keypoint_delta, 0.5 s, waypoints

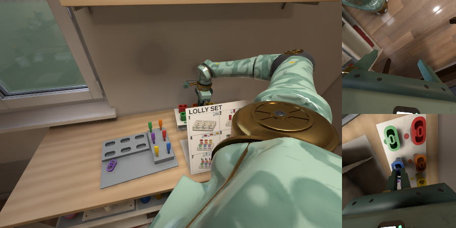R 156 477 568, -1 100 0, -12 0 99, 11. L -470 617 -275, 0 100 0, -58 0 -81, 110. Base. Head -54 43. Camera 1416, 0 68 73, 100 0 0

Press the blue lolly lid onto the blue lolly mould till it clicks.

R504504501499501510501501489 L500500500 B500500500 E500500
